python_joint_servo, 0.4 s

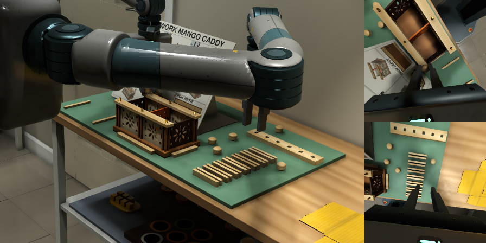R joints 94 67 -88 117 -86 94 50, 514 -386 165, 0 0 -100, -1 -100 0, 38. L joints 103 23 -105 112 98 -76 147, 527 54 130, 0 0 -100, -88 48 0, 24. Torso joints 667. Camera -596 -1293 747, 64 67 -38, 74 -67 5
right.servo_j([1.644, 1.167, -1.536, 2.036, -1.504, 1.646, 0.880])
right.gripper.move(0.038)
left.servo_j([1.801, 0.407, -1.841, 1.950, 1.705, -1.329, 2.565])
left.gripper.move(0.024)
torso.move(0.667)

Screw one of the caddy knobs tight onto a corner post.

left.servo_j([1.768, 0.413, -1.801, 1.955, 1.676, -1.363, 1.500])
left.gripper.move(0.000)
